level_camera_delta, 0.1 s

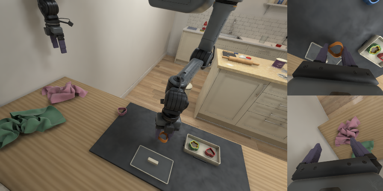R -469 308 795, 0 100 0, 76 0 -65, 94. L 145 491 361, -1 100 0, 100 1 -3, 45. Base. Camera 570, 7 60 80, 99 -12 0

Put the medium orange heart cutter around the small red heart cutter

R500500500 L537496495500537500490
